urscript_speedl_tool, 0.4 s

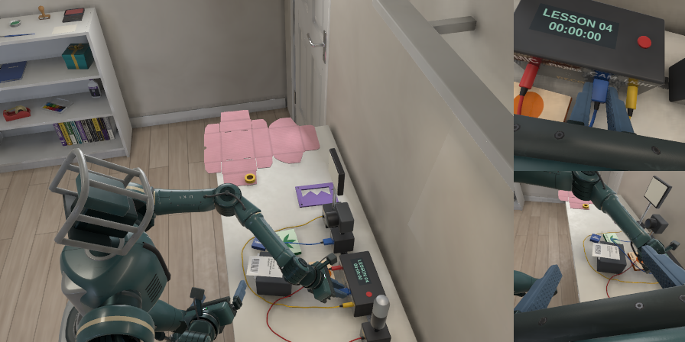R -157 1041 676, 19 39 90, 92 -40 -2, 110. L 177 1296 829, 68 73 11, 14 2 -99, 20. Base. Camera 1342, -4 68 73, 100 7 0

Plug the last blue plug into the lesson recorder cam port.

speedl(in_tool([0.000, 0.000, 0.000, 0.00, 0.00, 0.00]), a=5) # right
rq_move(0) # right
speedl(in_tool([-0.004, 0.000, -0.002, 0.02, -0.02, 0.00]), a=5) # left
rq_move(216) # left
set_base([0.000, 0.000, 0.000])
